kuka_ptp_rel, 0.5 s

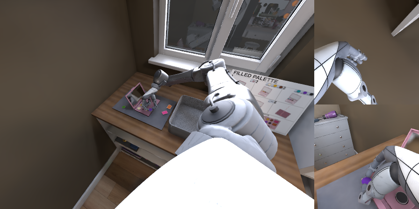R joints 41 70 -73 71 -35 71 113, 486 -357 854, -55 30 -78, 48 88 0, 10, tips 17 33 122, 18 68 124, 7 49 68, -11 46 60. L joints -2 69 56 141 -120 90 -52, 451 425 1299, 89 -39 -23, -35 -92 18, 104, tips 9 10 133, 25 -112 135, 6 -113 135, -11 -113 131. Torso joints 754. Base. Head -44 48. Camera 110 -55 1450, 48 -46 -75, -69 -72 0

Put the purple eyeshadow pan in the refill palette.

R: PTP_REL {A1 -0.02, A2 -3.03, A3 1.22, A4 -6.68, A5 3.88, A6 -5.04, A7 4.23}
R: GRIP(0.0)
L: PTP_REL {A1 -0.01, A2 -0.01, A3 0.05, A4 0.01, A5 0.03, A6 0.02, A7 -0.01}
